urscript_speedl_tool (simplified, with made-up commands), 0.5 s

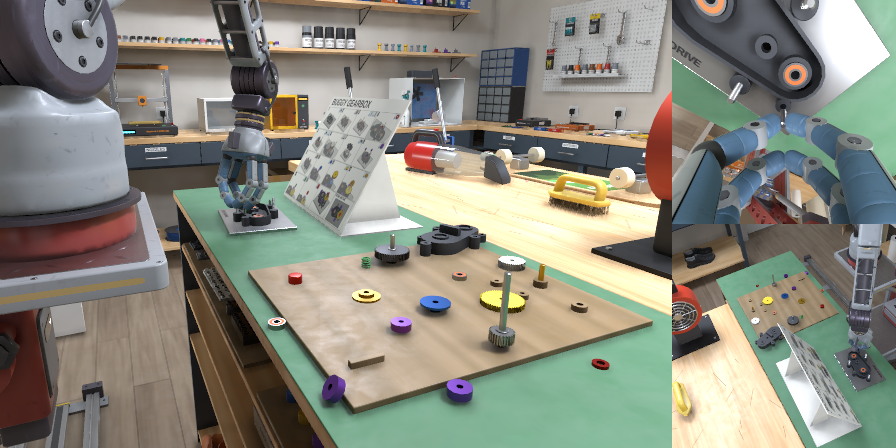R -197 225 970, -13 96 -24, 89 1 -45, 1, tips 18 -9 147, 18 8 147, -18 6 146, -18 -6 145. Base. Camera 289, 0 27 96, 100 0 0

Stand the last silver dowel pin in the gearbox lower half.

speedl(in_tool([0.001, 0.000, 0.008, 0.00, 0.00, 0.00]), a=5)
rq_move(255)
set_thumb([0.000, 0.000, 0.000])
set_index([0.000, 0.000, 0.000])
set_middle([0.000, 0.000, 0.000])
set_ring([0.000, 0.000, 0.000])
set_base([0.000, 0.000, 0.000])
